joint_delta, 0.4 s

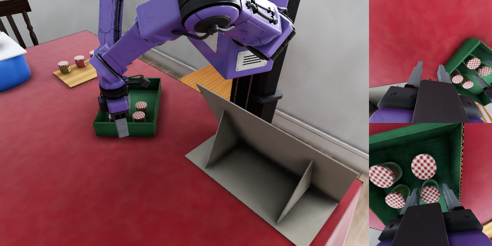R joints 126 -7 25 104 -30 -32 -6, 437 -66 41, 0 0 -100, 93 -36 0, 60. L joints 127 28 38 112 -50 -60 77, 452 147 121, 0 0 -100, 0 -100 0, 40. Torso joints 741. Base. Camera 481 763 649, -26 -71 -66, -94 35 0

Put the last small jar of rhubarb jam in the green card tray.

R579625479548513424432500 L499499501498501499499500 B500500500
